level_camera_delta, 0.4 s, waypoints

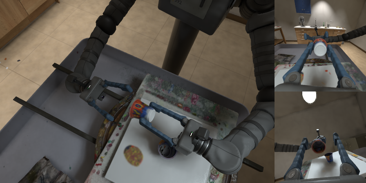R -46 507 213, 72 -45 -52, -52 14 -84, 96. L 54 522 178, -85 5 52, 53 12 84, 49. Camera 887, 3 90 44, 100 -3 0

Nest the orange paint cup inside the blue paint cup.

R509497495495499492500 L492477482523498534497
